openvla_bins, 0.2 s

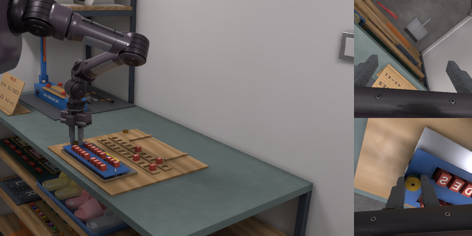R -387 90 1728, -5 95 30, 93 16 -33, 23. L -911 -304 1821, -6 95 31, -99 -9 11, 110. Base. Camera 683, 5 -95 -31

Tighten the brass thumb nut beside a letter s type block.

128 128 128 123 211 155 1 128 128 128 128 128 128 255 128 128 128
